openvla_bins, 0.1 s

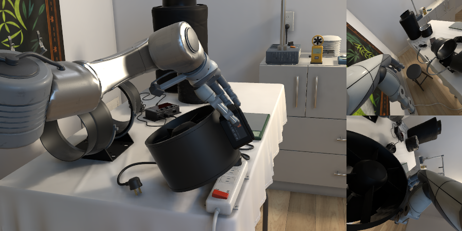R 126 -2 902, 64 74 21, 4 -30 95, 76, tips 10 -1 134, 26 91 135, 8 92 135, -11 91 132. L -583 -252 1017, 5 95 31, -33 30 -89, 104, tips 9 10 133, 25 -112 135, 6 -113 135, -11 -113 131. Camera 1184, -5 -95 -31

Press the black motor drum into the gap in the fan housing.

126 124 127 127 131 119 151 128 128 128 128 128 128 128 128 128 128 128 128 128 128 128 128 128 128 255 128 128 128 128 128 128 128 128 128 128 128 128
